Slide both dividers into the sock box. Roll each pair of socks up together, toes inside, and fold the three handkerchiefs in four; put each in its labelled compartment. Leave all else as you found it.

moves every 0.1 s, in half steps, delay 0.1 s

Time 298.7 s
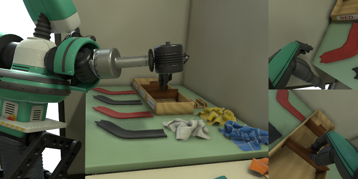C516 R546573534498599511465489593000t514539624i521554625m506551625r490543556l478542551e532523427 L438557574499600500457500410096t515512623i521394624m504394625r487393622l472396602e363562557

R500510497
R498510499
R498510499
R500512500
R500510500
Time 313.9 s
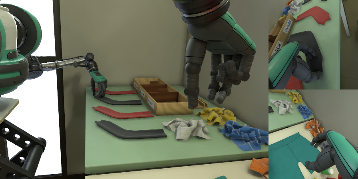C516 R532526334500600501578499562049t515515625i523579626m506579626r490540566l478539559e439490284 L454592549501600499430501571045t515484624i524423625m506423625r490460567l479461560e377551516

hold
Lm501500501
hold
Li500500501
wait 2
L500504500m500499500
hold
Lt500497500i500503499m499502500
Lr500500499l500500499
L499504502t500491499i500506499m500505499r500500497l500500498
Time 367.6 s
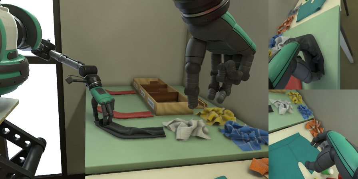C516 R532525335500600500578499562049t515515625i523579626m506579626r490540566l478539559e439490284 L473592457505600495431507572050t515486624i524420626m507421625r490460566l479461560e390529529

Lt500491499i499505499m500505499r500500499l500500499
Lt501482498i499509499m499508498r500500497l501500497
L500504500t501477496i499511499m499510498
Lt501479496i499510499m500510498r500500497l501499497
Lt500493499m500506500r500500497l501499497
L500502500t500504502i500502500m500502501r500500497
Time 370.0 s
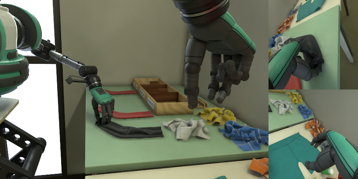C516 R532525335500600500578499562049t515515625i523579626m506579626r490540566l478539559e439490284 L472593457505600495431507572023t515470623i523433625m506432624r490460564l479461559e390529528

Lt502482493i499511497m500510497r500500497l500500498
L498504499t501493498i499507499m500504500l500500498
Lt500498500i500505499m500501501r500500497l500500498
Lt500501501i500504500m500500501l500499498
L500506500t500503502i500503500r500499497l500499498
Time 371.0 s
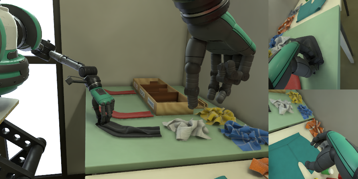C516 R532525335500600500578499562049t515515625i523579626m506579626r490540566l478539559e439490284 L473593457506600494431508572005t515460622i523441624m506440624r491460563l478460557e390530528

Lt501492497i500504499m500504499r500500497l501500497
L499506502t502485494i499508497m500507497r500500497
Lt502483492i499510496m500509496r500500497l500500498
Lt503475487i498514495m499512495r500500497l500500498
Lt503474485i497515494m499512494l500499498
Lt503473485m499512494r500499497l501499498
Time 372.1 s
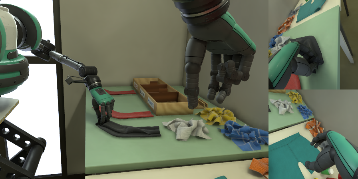C516 R532525335500600500578499562049t515515625i523579626m506579626r490540566l478539559e439490284 L473593457506600494432508572000t516455622i523442625m504447622r490459557l478458551e390530528

Lr499499499
Lr499499499
L497504500503500502500
L500496500507500508500
L502488497513500512500r500499500
L506480495517500515500
L506474492517500515500m501510495
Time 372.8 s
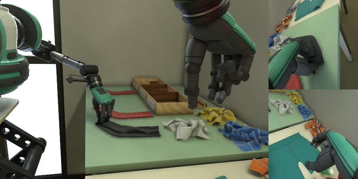C516 R532526335500600500578500562049t515515625i523579626m506579626r490540566l478539559e439490284 L473592457502600498431502573000t517455622i524442625m504447622r490457556l478458551e392531528

L507472490517500517500
L507476490517500517500t503472484
L510480490519502519500
L511484488520500517500m500511494
L512484487521500518500
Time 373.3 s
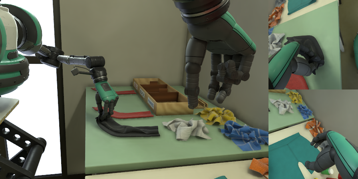C516 R532525335500600500578499562049t515515625i523579626m506579626r490540566l478539559e439490284 L474586456487598513432482571000t517455622i524442625m505447622r490457556l478458551e403539524

L512486487521500518500
L513484485520500520500
L513488485520500520500i497517493
L515492483523500519500
L516496482521502518500t503471484
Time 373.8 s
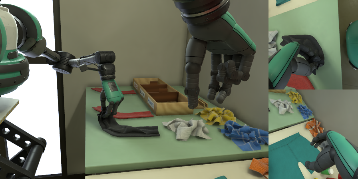C516 R532525335500600500578500562049t515515625i523579626m506579626r490540566l478539559e439490284 L477582453471591529437459566000t517455622i524442625m505448622r490457556l478458551e420544515

L517498480521502518500
L517502480520500517500i495517493
L517506480520500517500i495518493e557488460
L516510482518500516500e553476465
L517512483518500516500i497519492e551470468
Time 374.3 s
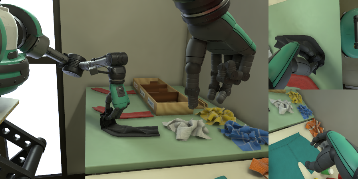C516 R532526335500600500578500562049t515515625i523579626m506579626r490540566l478539559e439490284 L480582449458579545446439557000t517455622i523442625m505448622r490457556l478458551e436544504

L515514483517500515500t503471483m500511494e547472467
L515516483517500515500e543474465
L513514485515500513500e538474466
L509508492508500509500e524482478
L504504498m503508496
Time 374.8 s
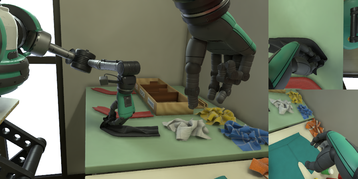C516 R532525335500600500578500562049t515515625i523579626m506579626r490540566l478539559e439490284 L484585445448565555455424547000t517455622i523442625m502451621r490457556l478458551e447537496

hold
Lm502509495
Lt502471483i497520492
Lt501470483
hold
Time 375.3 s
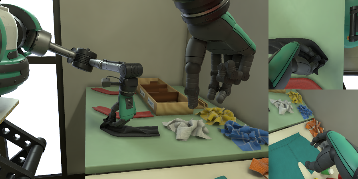C516 R532526335500600500578500562049t515515625i523579626m506579626r490540566l478539559e439490284 L484586445447564556456423546000t520455622i524442625m507449623r490457556l478458551e448536495

Lm497511494
Lt499469483
hold
L501500498498500499500t498473485i493518492m497510494
L505500494495500494500t496486494i495512496m497504498r500500503l501502502
L507500490492500491500t495505500i498503499m499495501r500502505l501502506
L507500490490500490500t495511501i500500499m500492502r500503508l501502507
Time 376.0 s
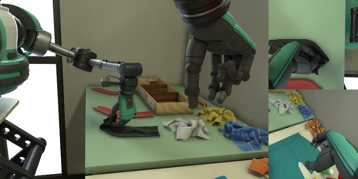C516 R532526335500600500578500562049t515515625i523579626m506579626r490540566l478539559e439490284 L485586444449566555454425548000t520455623i524441626m506449623r490457558l478459552e448536495

L507502490490500490500t494513501i499499499m501490502r500502506
L507502490490500490500t496511502i500496500m500492502r500501505l500501503
L508500493487500488500t499506501i500496500m500495501r500500502
L505498496482500484500t501502500m500498500
L502498497480500480500t501502500i500497500m500498500
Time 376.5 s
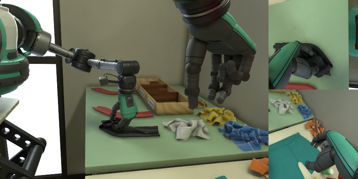C516 R532526335500600500578500562049t515515625i523579626m506579626r490540566l478539559e439490284 L487586442455576548448435555016t514469625i524439625m507437626r490460566l479461559e446537497

L501500498478500479500
L501498498478500479500t500504500i500496500m500497500
L501500498477500481500t500503500
L502498497477500481500t500504500i500496500m500496500
L502498497477500481500
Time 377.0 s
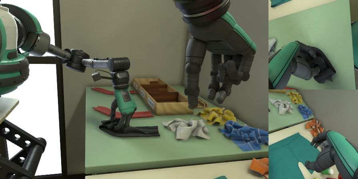C516 R532526335500600500578499562049t515515625i523579626m506579626r490540566l478539559e439490284 L488587440470590532438456565024t515473624i524434625m507434625r490460566l479461559e438539506

L501496498478500479500t500503500i500497500m500497500
L501498498478500479500m500498500
L501498498478500479500t500504500i500497500m500497500
L501498498477500481500
L501498498482500484500
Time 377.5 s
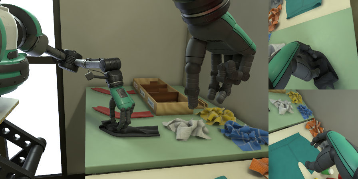C516 R532526335500600500578499562049t515515625i523579626m506579626r490540566l478539559e439490284 L490587439487598514433481571032t515477624i524429625m507429626r490460566l479461559e427541513

hold
L500500500497500498500
hold
hold
hold
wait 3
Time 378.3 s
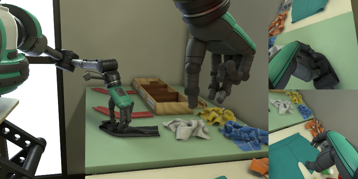C516 R532526335500600500578500562049t515515625i523579626m506579626r490540566l478539559e439490284 L490587439493599508432489572035t514478624i524429625m507428626r490460566l479461559e422541516

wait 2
L492492507496500495500
L484482515492500491500i500499500m500499500
L479476522488500489500
L479478522487500490500
L477488525486500489500
L472500531487500488500t501501500i500499500
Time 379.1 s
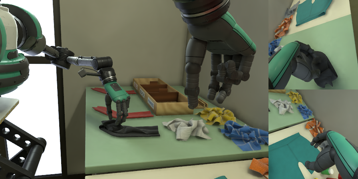C516 R532525335500600500578499562049t515515625i523579626m506579626r490540566l478539559e439490284 L487583442499600501431499573036t514479624i524428625m507428626r490460566l479461559e415538521

L468508533487500488500
L467508535487500488500t500501500m500499500
L468508533487500488500
L471510533486500489500
L480516520490500493500
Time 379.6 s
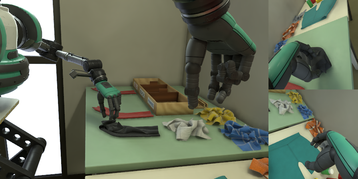C516 R532526335500600500578499562049t515515625i523579626m506579626r490540566l478539559e439490284 L480583450510599490432515572038t515479624i524427625m507427626r490460566l479461559e398529528

L491520508
L499522502
L500524500
L500524500498500499500
L499522502t500498500i500502500m500502500
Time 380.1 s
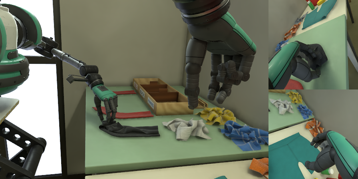C516 R532526335500600500578500562049t515515625i523579626m506579626r490540566l478539559e439490284 L477588452514598486433520571038t515479624i524427625m507427626r490460566l479461559e393527529

L500514500498500499500t500496499i500501500m500503499
L502504497497500498500t500498500i500501500m500503500
L502500497496500495500t500497500i500501500m500502500
L502500497496500495500t501489498i499505499m499505498r500500498l500499498
L502500497495500496500t500497500i500504500m500504500r500500501l501500500
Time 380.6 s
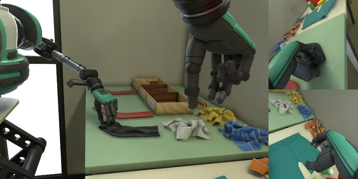C516 R532526335500600500578500562049t515515625i523579626m506579626r490540566l478539559e439490284 L478591452516597483433523571033t515477624i524428625m507430625r490460566l479461559e393528529

L504500498495500496500t500498500i500503500m500504500r500500501
L504500498495500496500t499500501i501503501m500503501l500500501
L502502497495500496500i500504500m500504500
L502500497496500495500t500497500i500504500
L502500497t501496499m500502499r500500499
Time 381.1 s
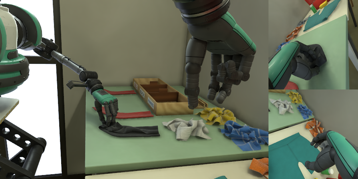C516 R532526335500600500578500562049t515515625i523579626m506579626r490540566l478539559e439490284 L479591451519596480434528570021t515471624i524434625m506436625r490460566l479461559e393528529

L504498495505500504500t502483495i499508498m499508497r500500497l501500498
L505496494514500515500t503472489i498514495m499514494
L506494492520500520500t504470486i498516494m499515493r500500497l501500497
L506494495522500521500i498513495m500512495r500500497e542518491
L506494495523500519500r500500497l501500498e544516490
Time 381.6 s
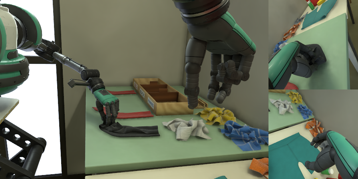C516 R532526335500600500578500562049t515515625i523579626m506579626r490540566l478539559e439490284 L479591450513598486433519572000t516458621i523442624m506444622r490460563l479461557e396531528

L506494495523500519500t502477488i498514495m500511495r500500497l500500498
L505494494523500522500t502477489m499512495r500500497l500500498
L505496494523500522500i498515495l500500498
L505496494523500522500i497514495r500499497l500499498
L505498494525500521500t502474487i496515494m498513493l500499498
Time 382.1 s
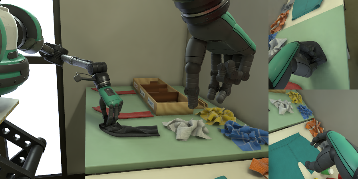C516 R532525335500600500578499562049t515515625i523579626m506579626r490540566l478539559e439490284 L480590449495600505432492573000t517458622i524443624m507445623r490460559l479461554e408536524

L505498494526500522500t502472485i496516493m498514493
L505496494525500521500t503471485i497517493m499514493r500499499l500499499
L505496496515500513500i497517493m500514493
Lt502470484i496517493r500498499l500499499
Li495518493m497515492
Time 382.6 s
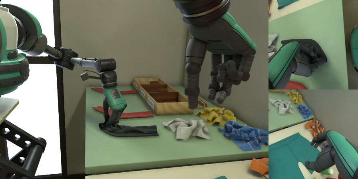C516 R533526335500600500578500562049t515515625i523579626m506579626r490540566l478539559e439490284 L481589448478595524435468569000t518458622i525444625m508446624r490459557l478459551e422539517

L499500502500500500500
L500500500t503469483i496518492r499499500
Li496518492m500514492
hold
hold
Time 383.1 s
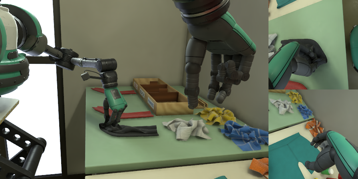C516 R532526335500600500578500562049t515515625i523579626m506579626r490540566l478539559e439490284 L481589449477594524435467568000t518458623i525444625m505449623r490457556l478458551e422539517

hold
Lt501468483
L501496498503500502500
L502492497508500509500
L505488494513500512500t500468482i491518492
L506486492515502513500
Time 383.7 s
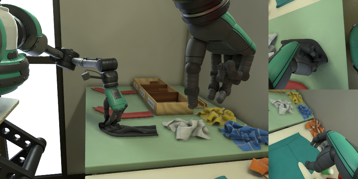C516 R532525335500600500578500562049t515515625i523579626m506579626r490540566l478539559e439490284 L481589449475593526436464568000t520457623i528444625m504452622r490457556l478458551e424539516

L506486492517502515500i494520491m501511494
L506486492515500516500i501523490
L509488492515498516500
L512492487519494519500
L517496483522492521500t497470482i494523490
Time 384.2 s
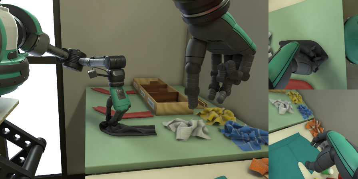C516 R532526335500600500578500562049t515515625i523579626m506579626r490540566l478539559e439490284 L482585447464585538442447562000t523455623i525441626m505459619r490457556l478458551e434539509

L520496483522490521500t497469482
L517498483520490520500e550486450
L516500485519490519500e546478454
L517504487519492519500e544470458
L516508489517490517500e540470455
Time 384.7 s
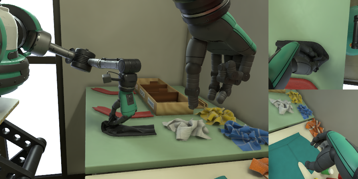C516 R532526335500600500578500562049t515515625i523579626m506579626r490540566l478539559e439490284 L486584443446569548449428547000t522455623i526441626m505461618r490457556l478458551e447536496

L514506491514492515500e530474463
hold
hold
hold
hold
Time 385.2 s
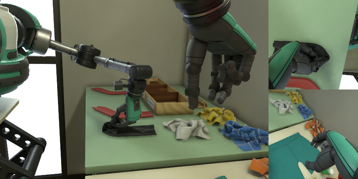C516 R533526334500600500578500562049t515515625i523579626m506579626r490540566l478539559e439490284 L488585442437559551455419537000t522455623i526441626m505461618r490457556l478458551e453531489

hold
hold
L502500497498498496500t498472484i494522491m500501499
L506500495494494491500t496484493i495515495m500495503r500502503l501502502
L509502494491494488500t493502500i496504498m501485506r500502507l500501504
L509502494490494487500t492507502i495502499m501485507r500502508l501502508
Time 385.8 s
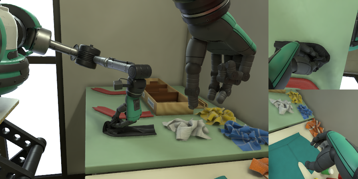C516 R532526335500600500578500562049t515515625i523579626m506579626r490540566l478539559e439490284 L489585441438561549451421538000t523455623i530442626m505459619r490457557l478459551e453532490

L509502494491494488500t493514502i497498499m502479507
L509500494491494486500t492510502i497501499m502486505r500501503
L508500496487494483500t497510500i498495499m501490501r500500502
L504498498484494478500t500502500i500498500m500500499
L503498500482494474500t501503500i501495501m499499499
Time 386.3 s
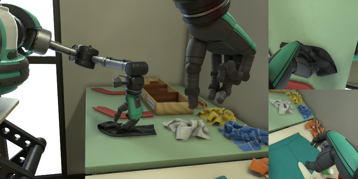C516 R532526334500600500578499562049t515515625i523579626m506579626r490540566l478539559e439490284 L491586439444572540441431541014t513468625i523441625m507437626r490460565l479461559e450533494

L503498500483494473500t501501500
L503498500482494474500t501503500i500496500m500497500
L501500498482496474500t501501500i500499500m500499500
L503500500483496473500t501504500i500496500m500496500
L503500500483494473500t500502500i500498500m500499500
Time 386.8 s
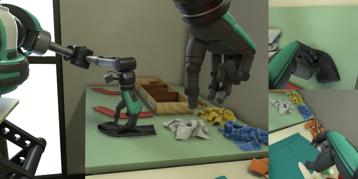C516 R532526335500600500578499562049t515515625i523579626m506579626r490540566l478539559e439490284 L493586439460588525425453547022t515472625i523435626m506435625r490459566l479461559e442535504

L503496500481494471500t500504500i500495500m500496500
L501498498481494471500t500501500i500499500m500499500
L500498500481494471500t500504500i500496500m500496500
L502498501485494474500m500497500
L502498501490496483500
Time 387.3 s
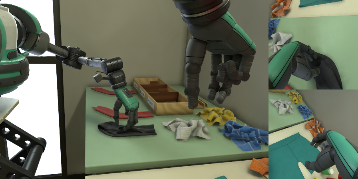C516 R532526335500600500578499562049t515515625i523579626m506579626r490540566l478539559e439490284 L495587438483598510415480548029t515475625i524431626m506431625r490459566l479461559e431537513

hold
L500500500498500499500
hold
hold
L498500499
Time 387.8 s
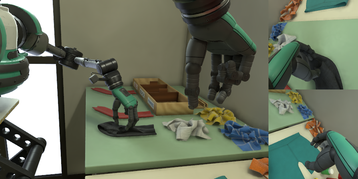C516 R532526335500600500578500562049t515515625i523579626m506579626r490540566l478539559e439490284 L495586438491599505413489547034t515478625i524428626m506428626r490459566l479461559e427537515

hold
L494498501498506496500t500499500i500501500m500501500
L484494505494518491500e475486524
L473492510490526487500
L467492511488530486500
L470490510488530486500t500501500i500499500m500499500
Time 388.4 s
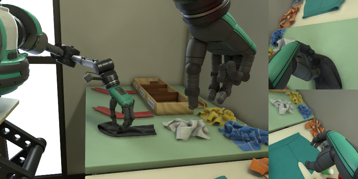C516 R532526335500600500578500562049t515515625i523579626m506579626r490540566l478539559e439490284 L492585439497600501419497558032t515477625i524429626m506429625r490459566l479461559e423535518

L471492509488530486500
L477498508491524488500
L484508508t500501500
L491516506498504499500i500499500m500499500
L495518506
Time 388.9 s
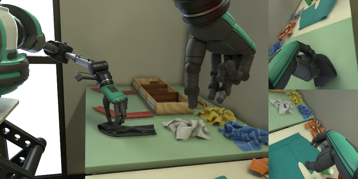C516 R532525335500600500578499562049t515515625i523579626m506579626r490540566l478539559e439490284 L486585440506600494431508572035t515478625i524428626m506428626r490459566l479461559e413532524

L496520505t500501500m500499500
L496518505
L495514504t500499500i500502500m500501500
L496508505498500499500m500502500
L495502504t500498500
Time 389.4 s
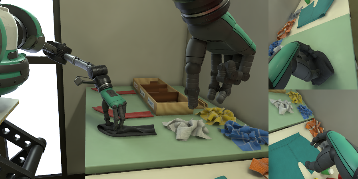C516 R532526335500600500578500562049t515515625i523579626m506579626r490540566l478539559e439490284 L485590441506600494432509572035t515478625i524429626m506428626r490459566l479461559e411533524

L495500504498500499500t501491499i500505499m500504499r500500499l500500499
L495500504498500499500t501483496i499509498m500508498r500500497l500500498
L496500505497500498500t502476493i499513497m499512496l501500497
L498500503t502477492i499513497m499512496r500500497
L498500503t501487496i499508498r500500497l501499497
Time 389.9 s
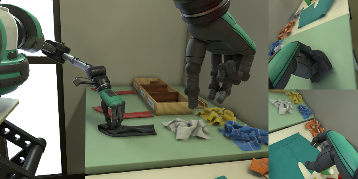C516 R532526335500600500578500562049t515515625i523579626m506579626r490540566l478539559e439490284 L484590442507599492432511572003t516457620i523440623m506439623r490460563l479461557e409532525

L496500502498500499500i499506498m500505499
L495498504t500495499i499506499m500504500r500500497l500500498
L496498505498500496500t501494498l500500498
L498498503t500494498i499507498m500504499r500499497l500500498
L498498503497500498500t501491497i499509497m500506498l500499498
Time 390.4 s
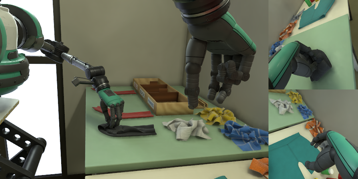C516 R532526335500600500578500562049t515515625i523579626m506579626r490540566l478539559e439490284 L484590443509599491432513572000t517456621i523441624m506442623r490460559l479460553e407531526

Lt500492497m500505498r500499498
L498498503497500498500t502483492i498513495m500509496r500499498l500499499
L496498502t502482491m500510495l500499499
L495498504497500498500t503477488i498516494m499512494r500499499
L498496503t503476487i498517493m499513494r500499499
